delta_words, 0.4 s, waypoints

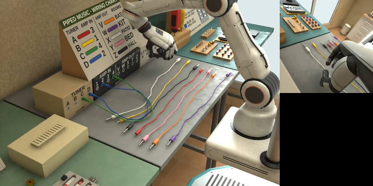R 106 735 1518, 0 98 18, 99 2 -11, 7, tips 24 47 154, 25 88 156, 9 62 105, -14 57 94, -30 55 84. Base. Camera 800, 0 52 85, 100 0 0

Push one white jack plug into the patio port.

R right 74 down 19 away 79 cw 20 open 1t500500500i500499500m499501500r500500499l500500499 B500500500
